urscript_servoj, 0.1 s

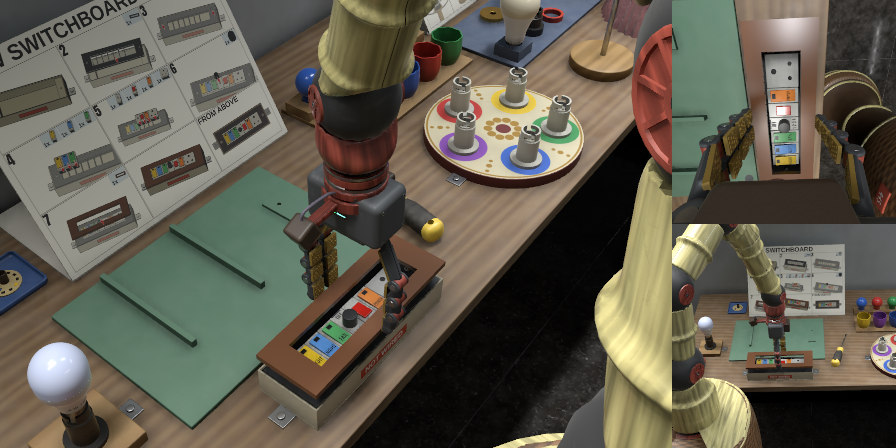R joints 26 8 44 104 0 23 60, 427 -192 862, 0 0 -100, -100 -9 0, 85. Torso joints 248. Camera 27 243 1533, 51 -52 -68, -72 -69 -1
servoj([0.4497, 0.1411, 0.7756, 1.8167, -0.0070, 0.4014, 1.0389])
rq_move(92)
set_torso([0.248])

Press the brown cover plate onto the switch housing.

servoj([0.4562, 0.1499, 0.7821, 1.8127, 0.0139, 0.3885, 1.0131])
rq_move(110)
